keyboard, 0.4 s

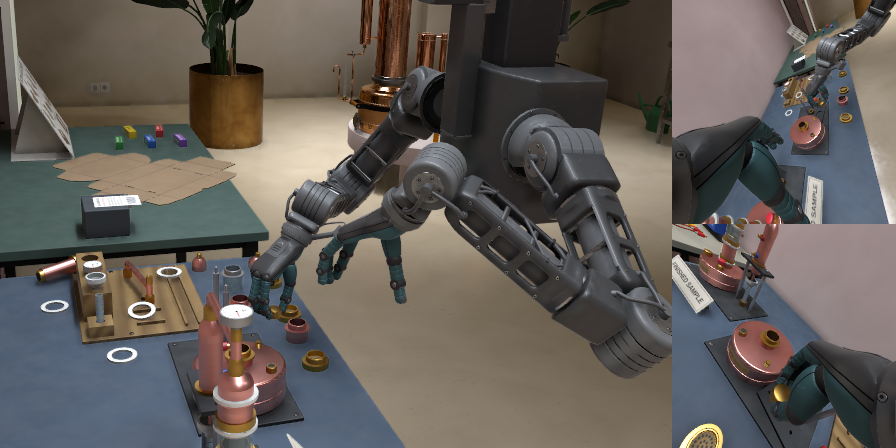R -84 734 1490, -1 100 -1, -75 -1 -66, 21, tips 16 29 124, 23 65 125, 6 64 125, -10 43 55. L 71 518 1149, 0 100 0, 82 0 -58, 96, tips 15 12 123, 21 -106 124, 4 -106 125, -13 -107 122. Base. Camera 851, 2 35 94, 100 -5 0

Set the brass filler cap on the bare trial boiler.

R> d8 r5 s92 i1 q12 x15
